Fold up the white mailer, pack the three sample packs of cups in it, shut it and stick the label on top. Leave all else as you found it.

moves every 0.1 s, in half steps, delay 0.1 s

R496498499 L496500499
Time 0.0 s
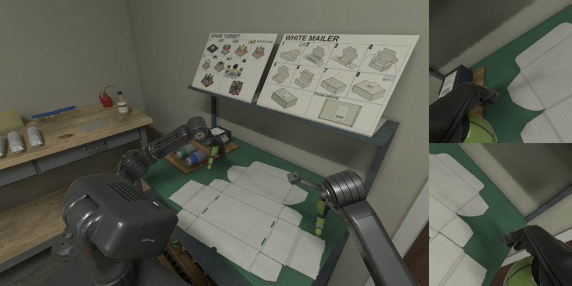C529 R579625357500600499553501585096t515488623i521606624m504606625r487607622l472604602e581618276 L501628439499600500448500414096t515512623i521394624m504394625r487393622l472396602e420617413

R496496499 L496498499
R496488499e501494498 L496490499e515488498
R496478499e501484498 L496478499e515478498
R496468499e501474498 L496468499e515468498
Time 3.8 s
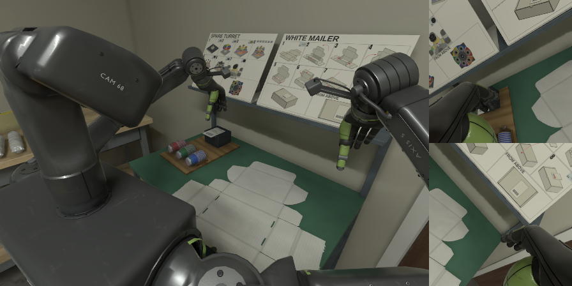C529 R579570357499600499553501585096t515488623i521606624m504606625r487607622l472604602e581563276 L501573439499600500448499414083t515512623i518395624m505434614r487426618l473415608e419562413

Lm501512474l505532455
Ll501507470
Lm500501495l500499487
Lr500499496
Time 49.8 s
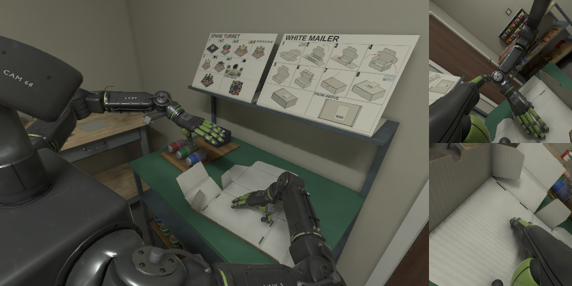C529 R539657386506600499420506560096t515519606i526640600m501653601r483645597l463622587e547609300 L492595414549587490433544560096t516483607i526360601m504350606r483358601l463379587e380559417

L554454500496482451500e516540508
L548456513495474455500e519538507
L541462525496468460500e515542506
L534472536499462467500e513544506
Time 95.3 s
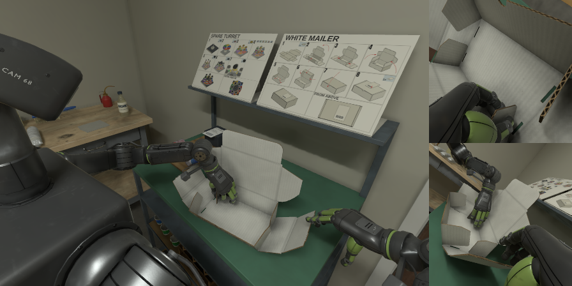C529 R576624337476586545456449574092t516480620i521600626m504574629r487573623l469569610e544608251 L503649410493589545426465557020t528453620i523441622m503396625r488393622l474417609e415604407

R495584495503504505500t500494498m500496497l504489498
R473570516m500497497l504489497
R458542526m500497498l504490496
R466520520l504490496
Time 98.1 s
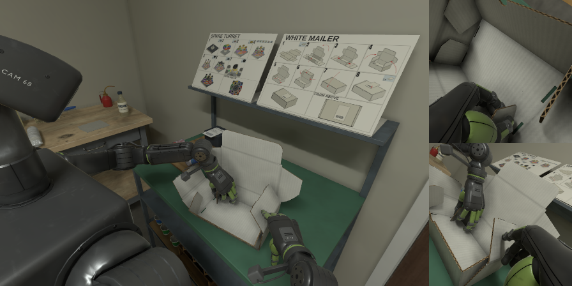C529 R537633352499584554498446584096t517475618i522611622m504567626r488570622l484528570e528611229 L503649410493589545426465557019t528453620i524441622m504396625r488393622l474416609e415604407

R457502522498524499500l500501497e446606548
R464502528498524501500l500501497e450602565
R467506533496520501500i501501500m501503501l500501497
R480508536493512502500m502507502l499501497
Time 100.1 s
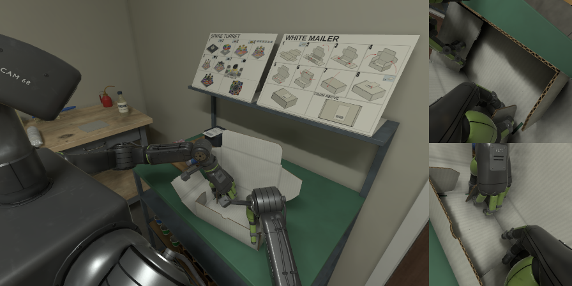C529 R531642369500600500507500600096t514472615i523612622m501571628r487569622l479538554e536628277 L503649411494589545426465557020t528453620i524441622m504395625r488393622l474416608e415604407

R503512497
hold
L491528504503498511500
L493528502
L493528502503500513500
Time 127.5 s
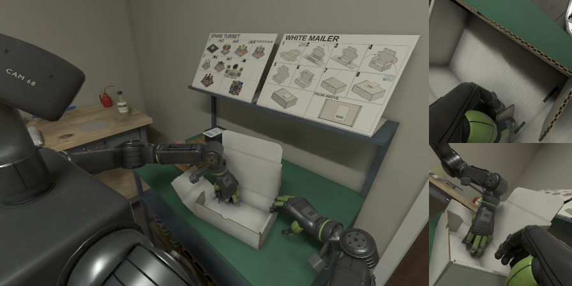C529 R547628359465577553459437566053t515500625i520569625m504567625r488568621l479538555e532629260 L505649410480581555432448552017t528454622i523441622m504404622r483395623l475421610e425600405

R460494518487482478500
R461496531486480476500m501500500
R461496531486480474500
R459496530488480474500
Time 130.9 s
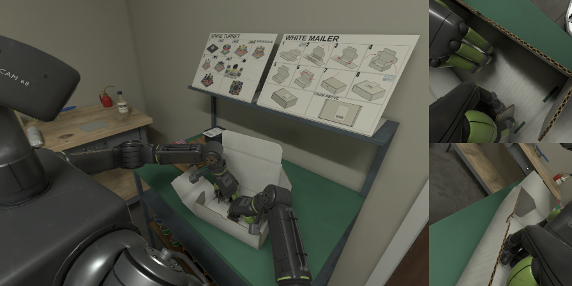C529 R523652375506599515417497555055t514497624i520567624m504568626r488569621l479538555e538625285 L505649410481582554432449552017t529454622i523441622m504404623r488395621l474412608e425600404

Ri500501501 Lt490500501i500502498m501496502r507495498l498497499
R502530499t496508501 Lt489520503i499494499m502495501r506494498l497505501
Lt491523503i498493499m501493501r503495499l496509502
Lt496525502i497494499m502492500r501497500
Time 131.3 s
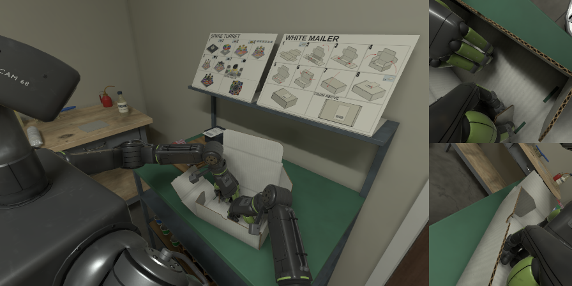C529 R523652375506599515417497555055t514498624i520567625m504568626r488569621l479538555e538625285 L505649410481582555432449552033t520469625i522437621m504405623r490394621l473413608e425600404

Lt503526500i499493500m502490500r499498501
Lt504525498i501491501m503488499r498499501
Lt504516498i503492501m504487499r497499501
Lt502507499m505486498r496498501
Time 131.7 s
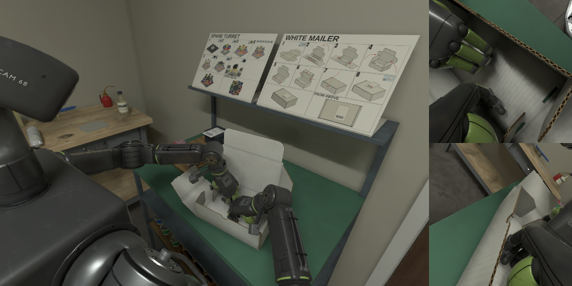C529 R523652375506599515417497555055t514498625i520567625m504568626r488569621l479538555e538625285 L505649409481581555432449553068t524498624i522427622m504404623r488395622l471417609e425600404

Lt501501500i501499500r496497500
Lm506487499r497496499
Lm505490499r498494498l499502500
Lm504492500r501493497
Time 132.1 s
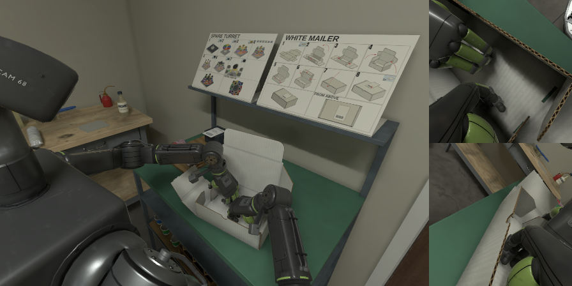C529 R523652375506599515417497555055t514498625i520567625m504568626r488569621l479538555e538625285 L505649410480581555432448553070t525499624i523426622m505402621r485394622l471417609e425600404

Lt501499500m503494501r504493497
L488526505t501498500m501497502r508493496
L489512503t501499500m500499502
L489494503t501500500m499501503r508494498
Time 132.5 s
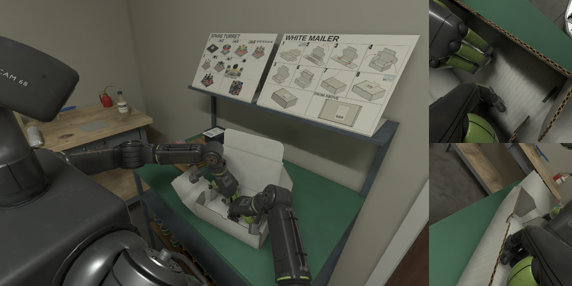C529 R523652375506599515417497555055t514498625i520567625m504568626r488569621l479538555e538625285 L504648410479581555432448552069t525498624i523426622m505402622r488390620l471418609e426600404

L491480502t500500499m498503503r507499501
L494462498t499500500m498500502r503505503
L494454492t499500500m499495501r497506503
L496472493t499499501i500501501m499492500r496505501
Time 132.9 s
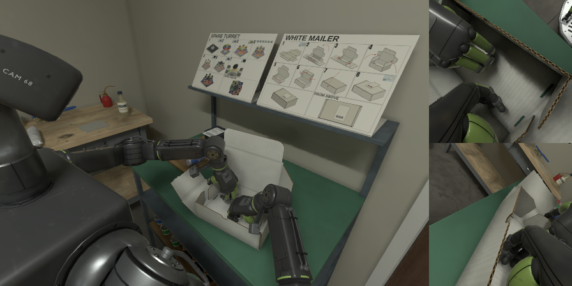C529 R523652376506599515416497555053t511499625i520566624m504568626r488569621l479538555e538625285 L503641409476580555434445552069t525499624i523426622m504402625r491391621l470419609e427596405

L497494497t499497501i499503502m500492500r496502500
Lt498497500i498504501m500495500
L498500499t498497500i498503501
L495478495499500496500i499501502
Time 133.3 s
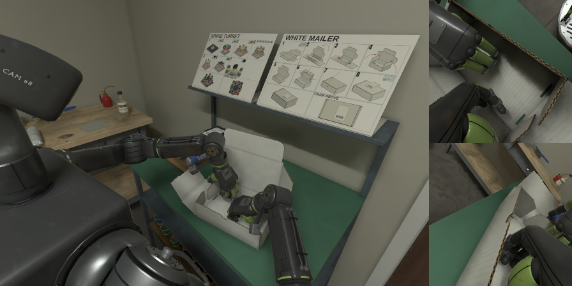C529 R523652376506599515416496554050t508502625i520566624m504568626r488569621l479538555e538625285 L503640409476580555435445552068t523495624i521430623m504394625r488393621l470419609e427596405

L491446487499502489500
L481430487495500486500i500499501
L470434488491498487500
L457450497485494486500
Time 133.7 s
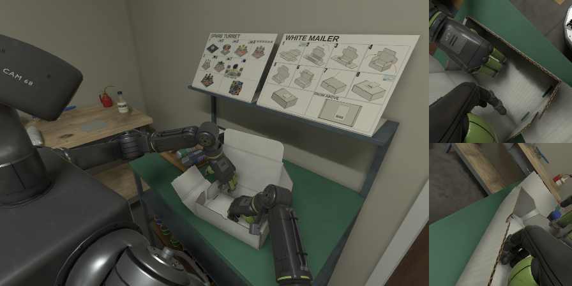C529 R523652376506599516416496554050t508502625i520566624m504568626r488569621l479538555e538625285 L500626406483584552430453553068t523495625i521429625m504394625r487393621l470419609e422593409

L447466505480492480500
L444474510477492477500
L443476512476492475500
L444476510476492475500
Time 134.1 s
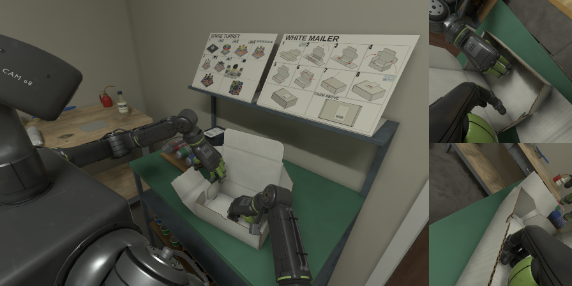C529 R523652376506599516416496554050t508502625i520566624m504568626r488569621l479538555e538625285 L489620407496593537421474555068t523495625i521428625m504394625r487393621l470419609e405597414

L444476510475490477500
L447480513475490477500
R503528495 L448486515475492477500
L451494520477492477500
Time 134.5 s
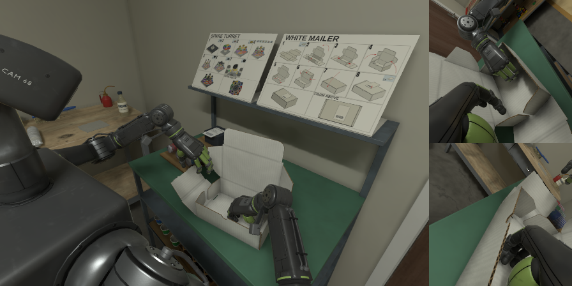C529 R523652376506599516416496554050t508502625i520566624m504568626r488569621l479538555e538625285 L477615409511597520415499552068t523495625i521428625m504394625r487393621l470419609e386602414

R503530495 L455500523478492475500
L455506528476492475500
L457508528475492477500
L457508528477490477500
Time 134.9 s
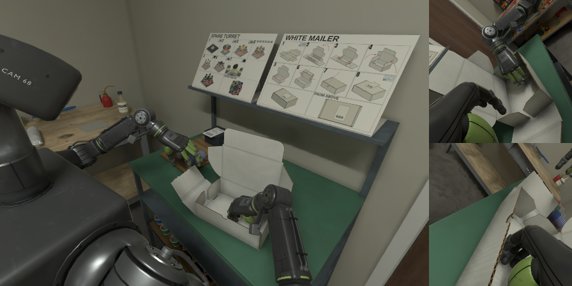C529 R523652376506599516416496554050t508502625i520566624m504568626r488569621l479538555e538625285 L468615414529596504414524545068t523495625i521428625m504394625r487393621l470419609e370608409

L458508526478490475500e447518474
L470506519484494483500
L487504509
hold
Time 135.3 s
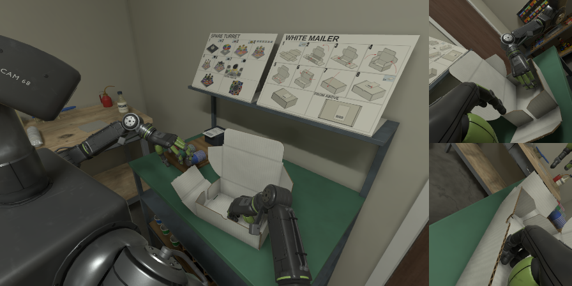C529 R523652376506599516416496554051t508501625i520566624m504568626r488569621l479538555e538625285 L462615418540591494416540537068t523495625i521428625m504394625r487393621l470419609e360610404

hold
hold
L501502498500500500500
Lt492505500i500503500m500510500r500507501l502510500
Lm500515501r499514503l499513500
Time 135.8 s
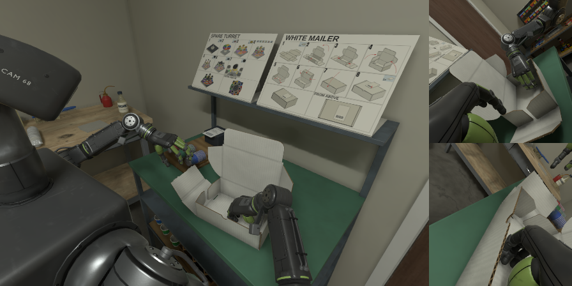C529 R523652376506599516416496554051t508501625i520566624m504568626r488569621l479538555e538625285 L462615418540591494416539537068t521496625i521429625m504396625r487394621l470421609e360610404

Lm499514501r498515503l500513500
Lm499512500r499514501l501512499
Lm500512500r500514500l504511498
Lm500511500r501514500l504511497
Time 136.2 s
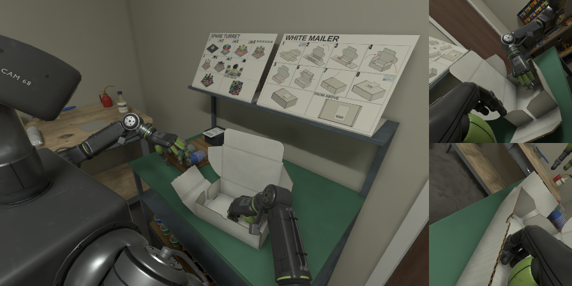C529 R523652376506599516416496554051t508501625i520566624m504568626r488569621l479538555e538625285 L462615418540591494416539537062t515500625i521431625m503415626r486414624l472439608e360610404

Lm501510500r501514499l504510496
Lm500510500r501512498l504510496
Lm500510499l504510495
Lm500508499l504509495
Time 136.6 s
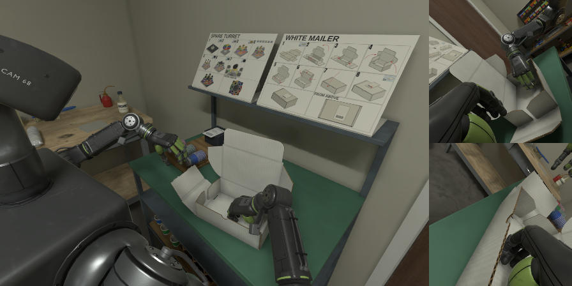C529 R523652376506599516416496554051t508501625i520566624m504568626r488569621l479538555e538625285 L462615418540591494416539537055t515500625i521431625m504428626r487430622l477452603e360610404

Ll503509494
Ll503509494
Ll503508493
Ll504507493
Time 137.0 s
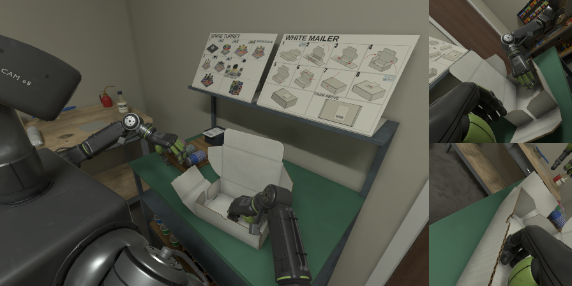C529 R523652376506599516416496554051t508501625i520566624m504568626r488569621l479538555e538625285 L462615418540591494416539537053t515500625i521431625m504432625r487430622l482463595e360610404

Ll502507492
L503504497l502507492
Ll501505493
L503502497l501503494
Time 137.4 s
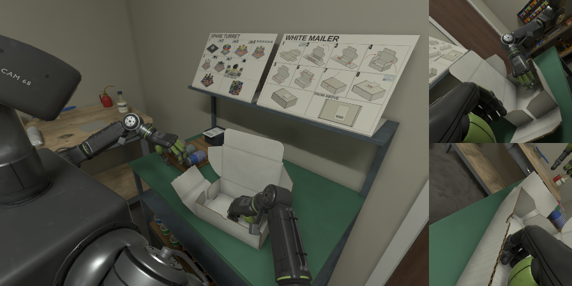C529 R523652376506599516416496554051t508501625i520566624m504568626r488569621l479538555e538625285 L463616418540591494416539537053t515500625i521431625m504432625r487430622l484472585e360610404

Ll500501496
Ll500500496
L500504500l500500496
L484516514500508492500l500500496
L460534535497516481500l500500496
